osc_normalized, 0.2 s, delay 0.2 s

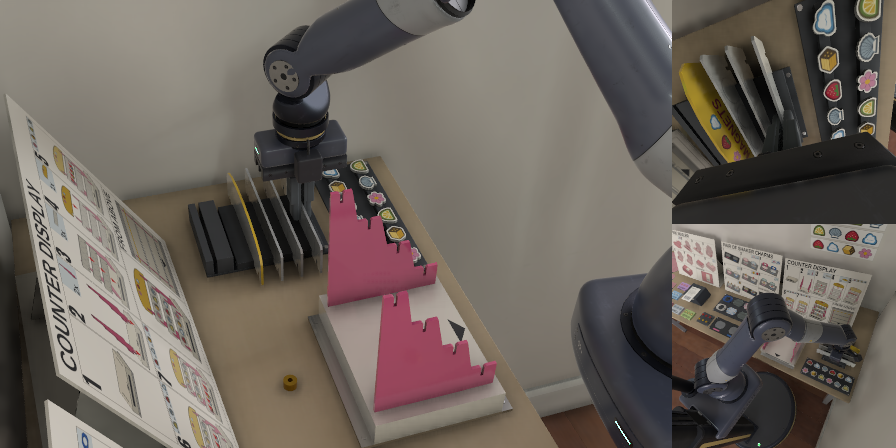R 452 -330 32, 0 0 -100, -99 -13 0, 3. Base. Camera 591 583 788, -15 -75 -65, -98 18 3

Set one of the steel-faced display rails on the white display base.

[-0.004, -0.001, 0.067, 0.000, 0.000, 0.000, 1.00, 0.000, 0.000, 0.000]
